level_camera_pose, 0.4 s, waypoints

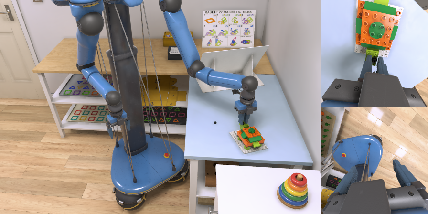R -270 981 1090, 0 100 0, -83 0 -56, 94. L 378 906 1053, 0 100 0, -97 0 -25, 17. Base. Camera 1756, -3 60 80, 100 5 0
R432745522500600500417500444094 L594727513500600500403500475017 B500500500

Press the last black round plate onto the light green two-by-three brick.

L593723515500600500404500472017
